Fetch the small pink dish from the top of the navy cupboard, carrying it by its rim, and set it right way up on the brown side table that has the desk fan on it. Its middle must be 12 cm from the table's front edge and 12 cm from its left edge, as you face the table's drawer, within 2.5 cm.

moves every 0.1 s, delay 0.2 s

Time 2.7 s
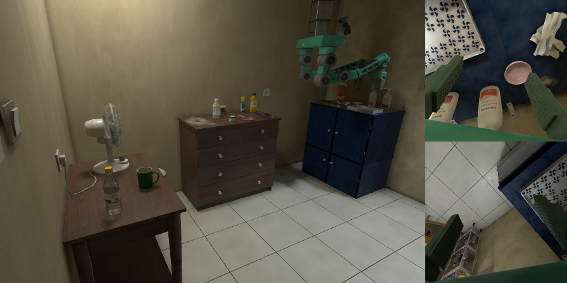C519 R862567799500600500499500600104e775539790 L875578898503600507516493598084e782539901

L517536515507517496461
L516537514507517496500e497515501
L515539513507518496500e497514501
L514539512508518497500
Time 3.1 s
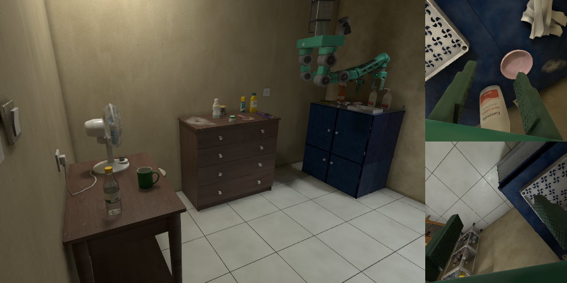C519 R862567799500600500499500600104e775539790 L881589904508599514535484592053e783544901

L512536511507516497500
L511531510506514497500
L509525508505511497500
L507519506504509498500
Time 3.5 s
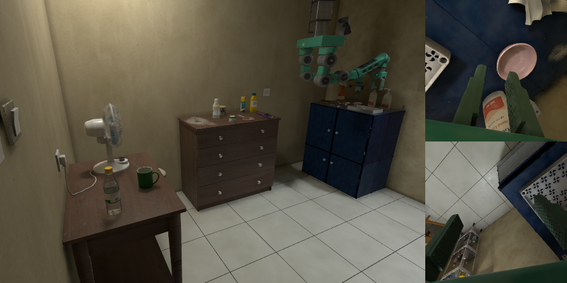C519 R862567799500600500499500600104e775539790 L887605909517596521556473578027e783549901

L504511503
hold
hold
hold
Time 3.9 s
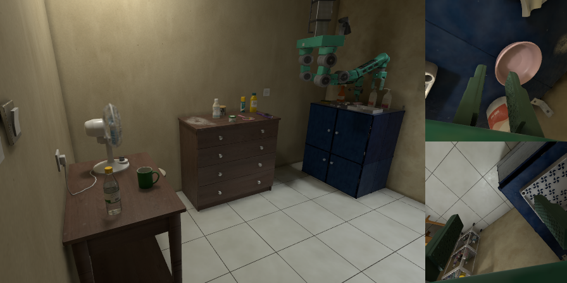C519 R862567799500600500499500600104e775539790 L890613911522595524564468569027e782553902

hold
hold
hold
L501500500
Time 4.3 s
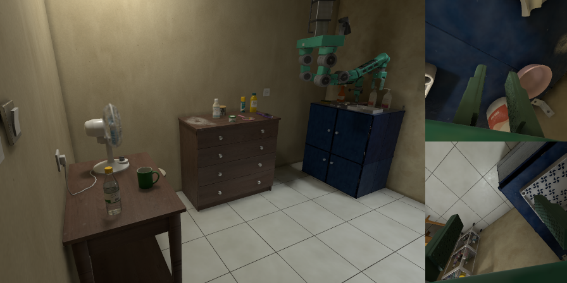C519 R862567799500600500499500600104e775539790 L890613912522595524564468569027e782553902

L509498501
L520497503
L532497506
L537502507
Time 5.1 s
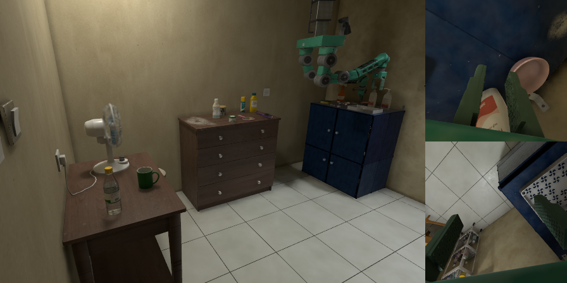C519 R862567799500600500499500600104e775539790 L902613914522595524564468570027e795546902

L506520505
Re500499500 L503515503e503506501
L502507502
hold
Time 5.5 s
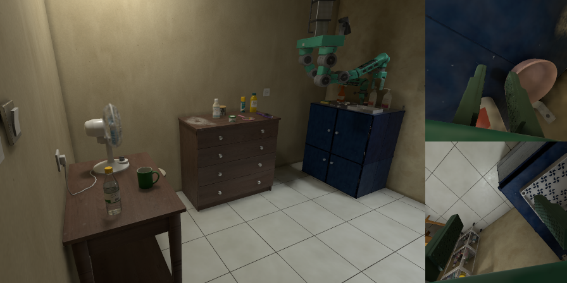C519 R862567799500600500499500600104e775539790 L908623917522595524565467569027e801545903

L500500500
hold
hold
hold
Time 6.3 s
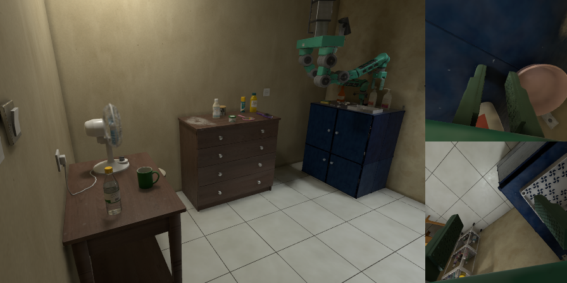C519 R862567799500600500499500600104e775539790 L909625917522594524565467569027e802546903

L500484502500516500500
L502482503500518500500
L503483506500519500500
L503486508500518500500
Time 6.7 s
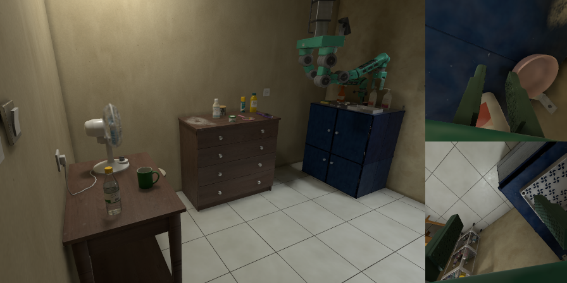C519 R862567799500600500499500600104e775539790 L908619917525594521572467562027e798547904

L504490510500517500500
L505494511500515500500
L505499510500513501500
L504503506500510500500
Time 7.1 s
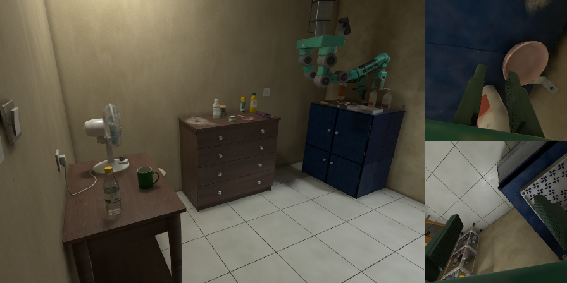C519 R862567799500600500499500600104e775539790 L909613920530594514585467540027e796547907

L503503503500506500500
hold
hold
hold
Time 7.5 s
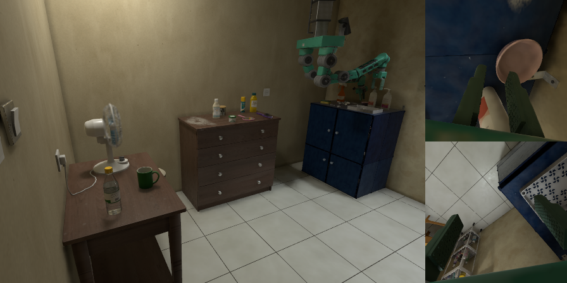C519 R862567799500600500499500600104e775539790 L911613923531594510590467528027e797546909

L503506501
L506513503
L508520504
L509521504
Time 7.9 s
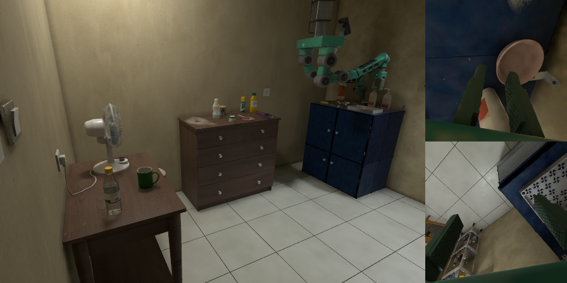C519 R862567799500600500499500600104e775539790 L912614923531595510590468528027e798546909

L508521503
L507518502500501500500
L505513501
L503509501
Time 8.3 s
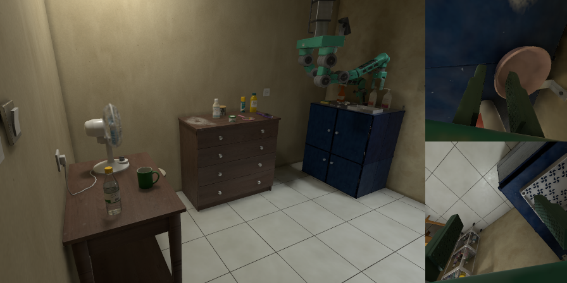C519 R862567799500600500499500600104e775539790 L915622924531595510590468528027e802544910

hold
hold
L500500500
hold
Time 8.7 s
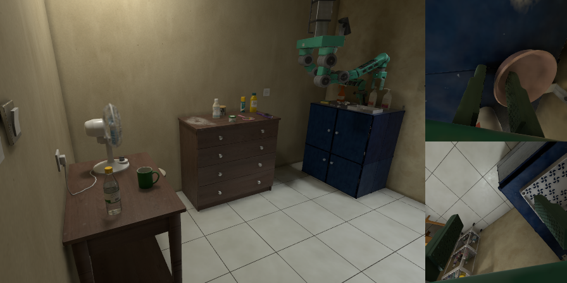C519 R862567799500600500499500600104e775539790 L916625925531595509591468527027e805543910

hold
L501500500500500500472
hold
hold
hold
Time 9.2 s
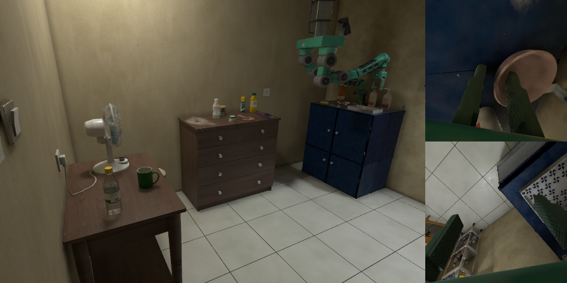C519 R862567799500600500499500600104e775539790 L916625925531595509591468527027e805543910

hold
hold
hold
hold
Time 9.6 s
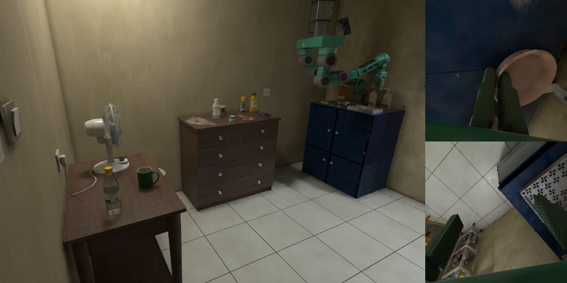C519 R862567799500600500499500600104e775539790 L916625925531595509591468527005e805543910

hold
hold
L499497500
L498490499
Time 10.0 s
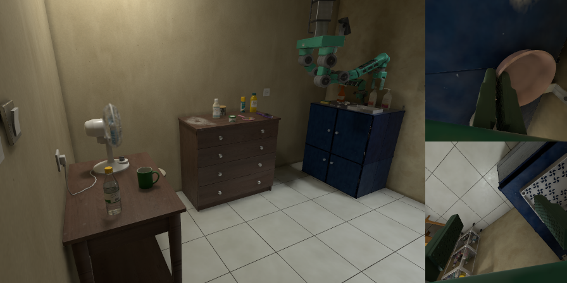C519 R862567799500600500499500600104e775539790 L916625925531595509591468527004e805543910

L495481497e489509498
L490473495
L479471490
L469471485
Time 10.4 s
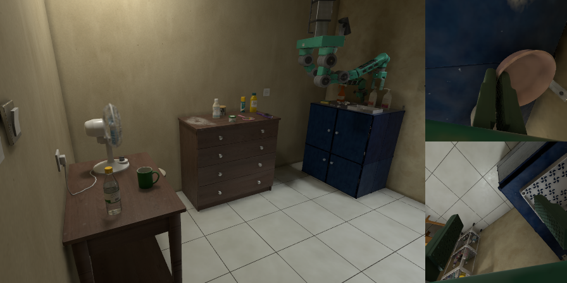C519 R862567799500600500499500600104e775539790 L915622924531595509591468527004e803544910

L460474481
L455479479
L453484478
L452488477
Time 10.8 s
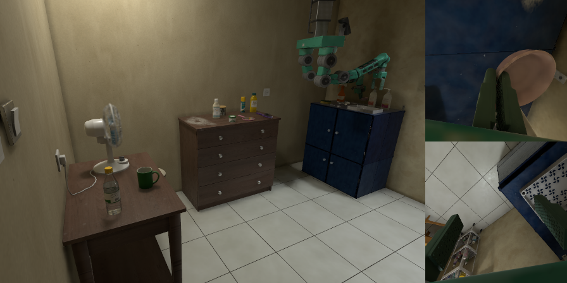C519 R862567799500600500499500600104e775539790 L905611919532594509590467527004e791552907

L453490477
L455493478
L460495481
L466497484
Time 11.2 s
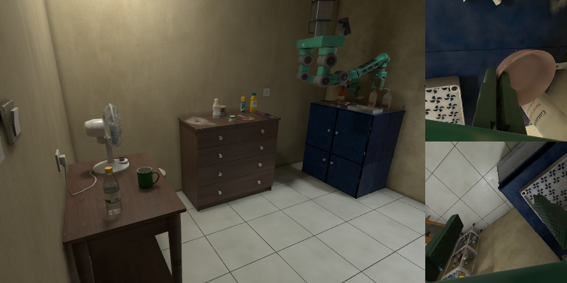C519 R862567799500600500499500600104e775539790 L886605910532594509590467527004e774559904

L476498489
L488500494
hold
hold
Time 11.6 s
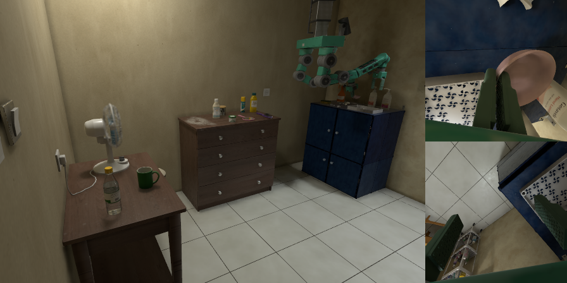C519 R862567799500600500499500600104e775539790 L874604905531595509591467527004e762562903

hold
hold
B495497494
B487492484
B477486472
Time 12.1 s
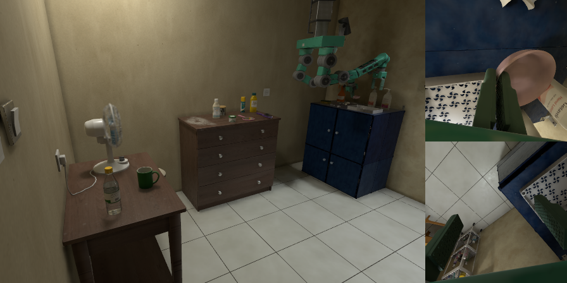C519 R862567799500600500499500600104e775539790 L874604904531595509591468527004e761562903

B468481461
B459477451
B452473442
B446470434
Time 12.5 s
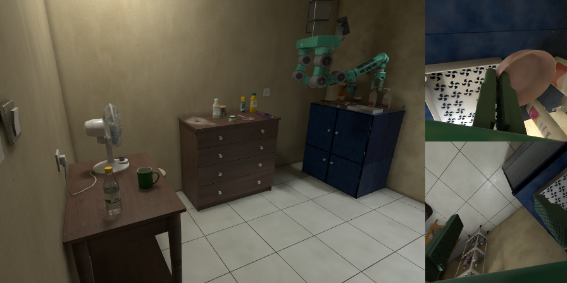C519 R850567786500600500506500600104e763539783 L870604890531595507592468521004e757562896

B441468429
B437467425
B436466424
L499500501 B437466424
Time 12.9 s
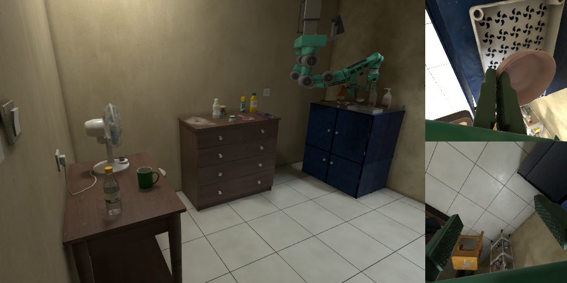C519 R822567759500600500521500598104e730539768 L857604859532595502594468506004e745562880

B440467427
L501499501500500499500 B443469431
B448472438
B455475446
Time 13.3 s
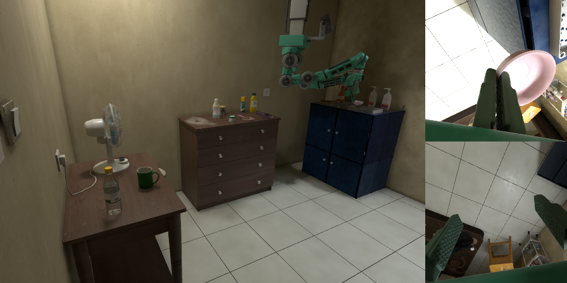C519 R775567730500600500541500591104e687539758 L830604820532595495594468486004e726562865

B463479455
B472484465
B482489477
B492495489
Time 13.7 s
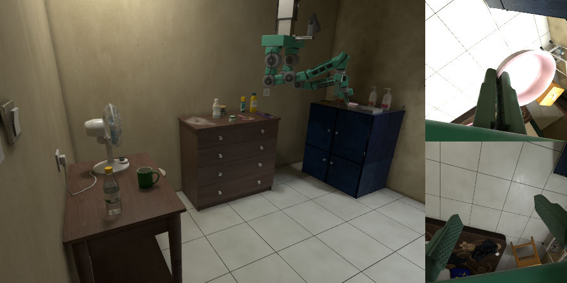C519 R730567713500600500557500582104e655539757 L801604792531595490589467469004e710563856

B500498496
B506498495
L501499500 B510496490
B513493484
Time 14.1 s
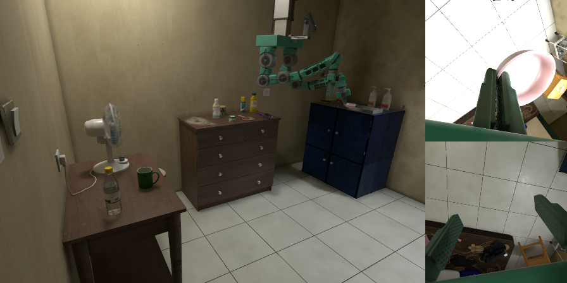C519 R720567711500600500561500579104e646539757 L794604786531594488588467465004e705563854

B517491478
B522489473
B526487468
B530485464
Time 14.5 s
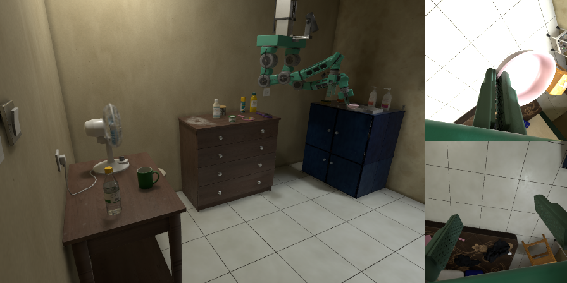C519 R718567703500600500564500577104e646539753 L796604775530594487586467462004e709563847

B534482459
B537480455
B541478450
B544477446
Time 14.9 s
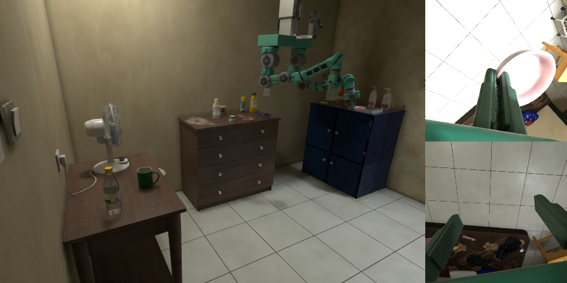C519 R712567687500600500570500571104e645539741 L796604753529594485583467454004e717563829

B547475442
B551473438
B553472435
B556470432
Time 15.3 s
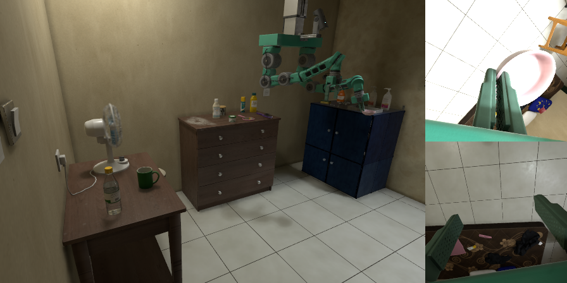C519 R697567659500600500581500558104e640539725 L791604709526594480574467441004e725563800

B558468429
B560467426
B563465422
B564464421
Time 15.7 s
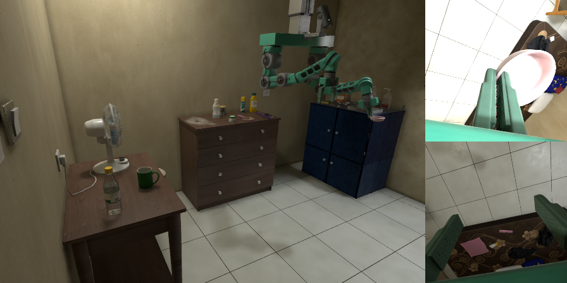C519 R675567629500600500591500542104e631539705 L776604661522594475562467428004e729563763

B565463420
B567462417
B568462416
B570461413
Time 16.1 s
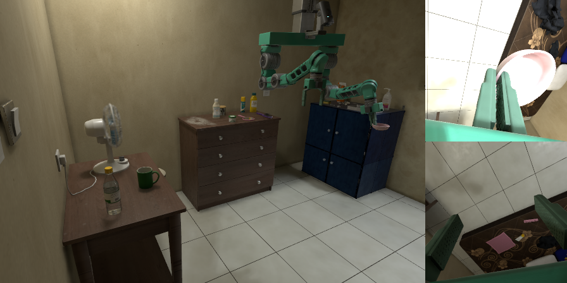C519 R641567601500600500598500520104e616539684 L747604609516595471544467416004e724563719

B570461414
B570460413
B570460413
B569461414
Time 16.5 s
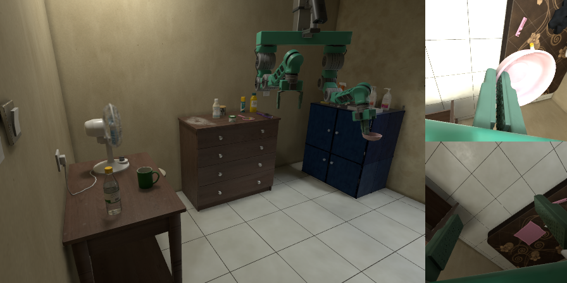C519 R605567582500600500600500499104e595539667 L710604567509594469525467409004e708563675

B569461415
B568461415
B568461415
B566463418
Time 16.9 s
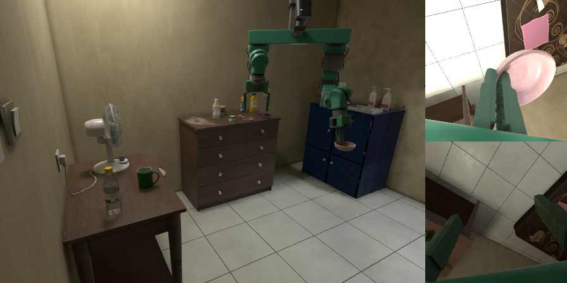C519 R553567569500600500596500472104e570539655 L650604527500594467499467406004e681563635

B566464419
B564465421
B561466424
B559467427
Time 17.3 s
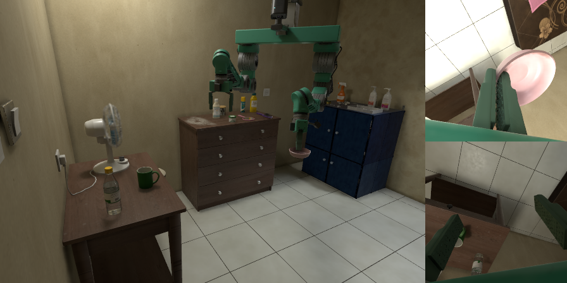C519 R512567569500600500588500452104e543539649 L598604508493595468480467408004e647563603

B557469430
B556470432
B553472436
B550473439
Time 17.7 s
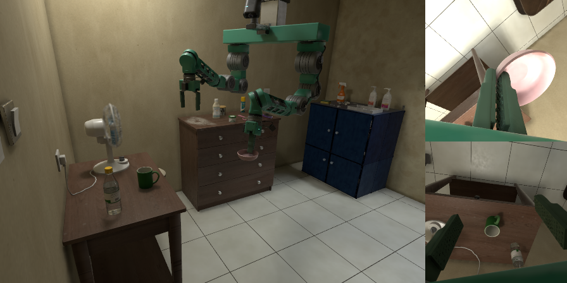C519 R467567580500600500574500433104e519539650 L536604500486595470458467415004e611563583

B546475443
B543477447
B540479451
B537481455
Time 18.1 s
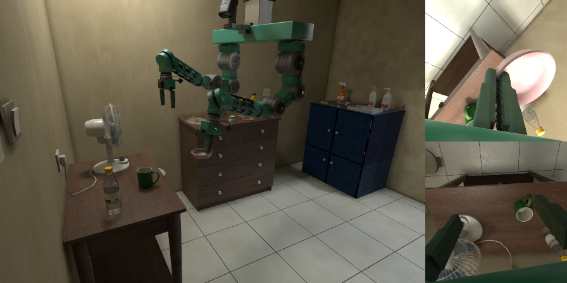C519 R435567594500600500561500421104e500539654 L489604503481594473444467424004e578563572

B533483460
B529486465
B525488469
B521490475
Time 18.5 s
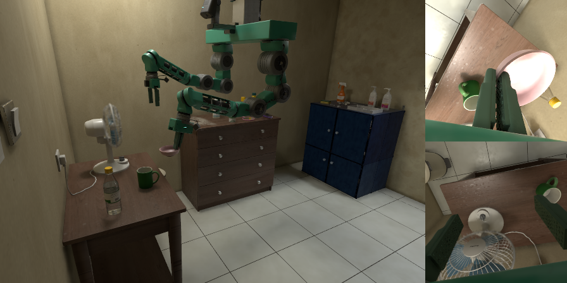C519 R416567607500600500552500414104e486539659 L459604510478594476436467431004e554563568

B517492480
B513494485
B508496490
hold
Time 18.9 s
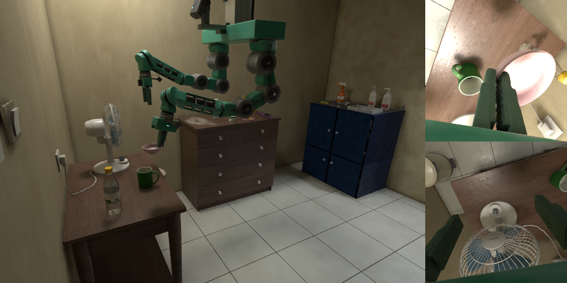C519 R404567617500600500544500410104e478539663 L439604517476594478430467436004e539563567

hold
hold
hold
hold
